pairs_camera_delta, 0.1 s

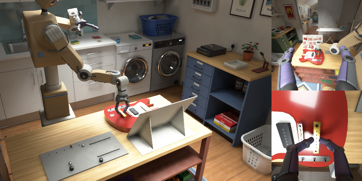R -95 152 1694, -2 89 45, -86 21 -46, 12, tips 0 -16 144, 0 13 145. L -342 -442 1776, 60 55 -58, -78 26 -56, 126, tips 0 75 146, 0 -74 147. Base. Camera 979, 3 -89 -46

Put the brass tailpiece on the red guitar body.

R: position x=-1 y=+6 z=+4 rotation rx=+0.0 ry=+0.0 rz=-0.1 grip=-12 thumb thumb_x=+0 thumb_y=+13 thumb_z=-5 index index_x=+0 index_y=-19 index_z=-8 | L: position x=+0 y=+0 z=+0 rotation rx=+0.0 ry=+0.0 rz=-0.1 | base forward=+0 left=+0 turn_left=+0.0
